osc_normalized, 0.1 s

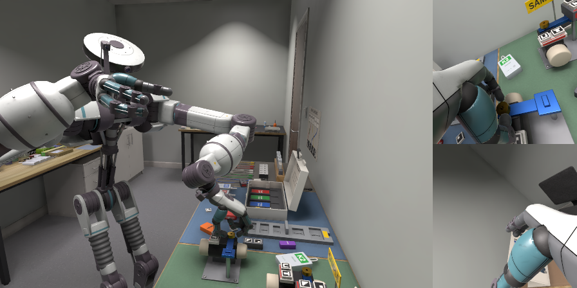R 669 -310 593, 87 46 -18, 44 -89 -13, 119, tips 21 -14 152, 30 130 154, 6 130 155. L 675 3 102, 0 -2 -100, -73 -68 1, 16, tips 24 -33 133, 26 -83 135, 9 -54 93. Base. Camera 1140 -712 626, -58 78 -22, 80 60 0

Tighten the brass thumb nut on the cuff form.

[0.000, 0.000, 0.000, 0.000, 0.000, 0.000, -1.00, 0.000, 0.000, 0.000, 0.000, 0.000, 0.000, 0.000, 0.000, 0.000, -0.001, 0.000, 0.004, -0.004, -0.004, 0.048, 0.81, 0.000, 0.010, 0.000, -0.001, 0.010, 0.000, 0.000, 0.000, 0.000, 0.000, 0.000, 0.000]
